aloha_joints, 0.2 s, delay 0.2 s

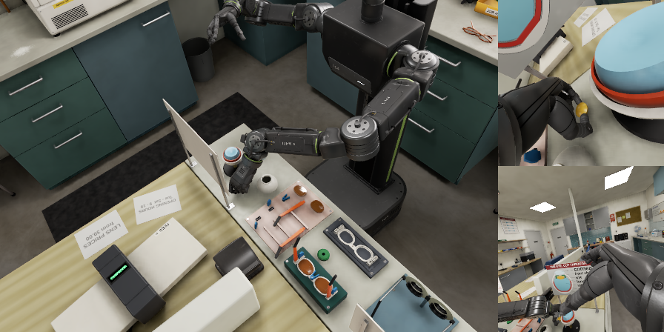R joints 22 72 17 132 87 -48 69, 439 -225 358, 34 84 -42, 90 -17 39, 81, tips 13 -10 103, 18 89 104, 3 90 105, -11 90 102, -24 88 86. L joints 89 16 -104 76 55 -64 78, 640 34 2, 0 0 -100, -100 -8 0, 11, tips 14 -22 91, 15 -54 92, 5 -37 55, -8 -33 50, -18 -33 45. Torso joints 700. Base. Camera 924 672 1021, -28 -54 -79, -79 59 -13
[1.555, 0.287, -1.808, 1.333, 0.965, -1.113, 1.359, 0.13, 0.014, -0.022, 0.091, 0.015, -0.054, 0.092, 0.005, -0.037, 0.055, -0.008, -0.033, 0.050, -0.018, -0.033, 0.045, 0.393, 1.252, 0.297, 2.307, 1.512, -0.844, 1.210, 1.00, 0.013, -0.010, 0.103, 0.018, 0.089, 0.104, 0.003, 0.090, 0.105, -0.011, 0.090, 0.102, -0.024, 0.088, 0.086, 0.700, 0.000, 0.000, 0.000]

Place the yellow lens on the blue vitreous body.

[1.650, 0.319, -1.744, 1.398, 1.079, -1.127, 1.174, 0.00, 0.015, -0.024, 0.090, 0.016, -0.049, 0.090, 0.005, -0.038, 0.055, -0.008, -0.033, 0.049, -0.018, -0.034, 0.044, 0.393, 1.253, 0.298, 2.307, 1.513, -0.845, 1.210, 1.00, 0.013, -0.010, 0.103, 0.018, 0.089, 0.104, 0.003, 0.090, 0.105, -0.011, 0.090, 0.102, -0.024, 0.088, 0.086, 0.699, 0.000, 0.000, 0.000]
